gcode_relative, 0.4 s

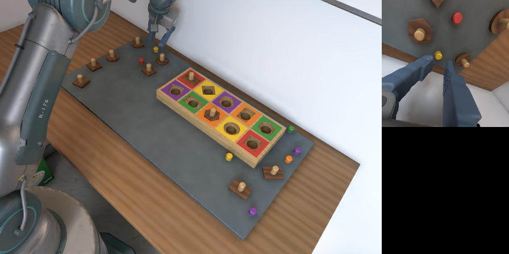R 749 131 64, 17 28 -95, -13 96 26, 26. Base. Camera 17 -361 659, 58 24 -78, 48 -88 9

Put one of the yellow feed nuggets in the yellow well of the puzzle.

G91 G1 X0.3 Y-3.3 Z-30.8
